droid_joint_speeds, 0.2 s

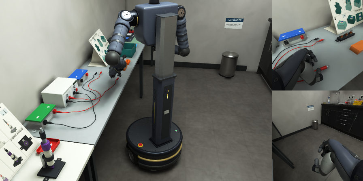R joints -8 16 -23 113 -40 -92 132, 436 -292 104, 61 -8 -79, -12 -99 1, 13, tips 17 27 106, 17 67 107, 6 43 74, -10 40 66, -22 39 59. L joints -53 37 -18 125 -44 -42 121, 232 249 42, 31 -35 -88, -74 -67 0, 12, tips 17 -28 106, 17 -67 108, 6 -43 75, -10 -40 66, -21 -39 60. Torso joints 818. Base. Camera -1361 915 885, 76 -41 -50, -48 -88 -2

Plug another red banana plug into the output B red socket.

[0.00, 0.00, 0.00, 0.00, 0.00, 0.00, 0.00, 0.87, 0.000, 0.000, 0.000, 0.000, 0.000, 0.000, 0.000, 0.000, 0.000, 0.000, 0.000, 0.000, 0.000, 0.000, 0.000, 0.06, -0.02, -0.03, -0.05, 0.01, 0.02, -0.02, 0.87, 0.000, 0.000, 0.000, 0.000, 0.000, 0.000, 0.000, 0.000, 0.000, 0.000, 0.000, 0.000, 0.000, 0.000, 0.000, 0.000, 0.000, 0.000, 0.00]
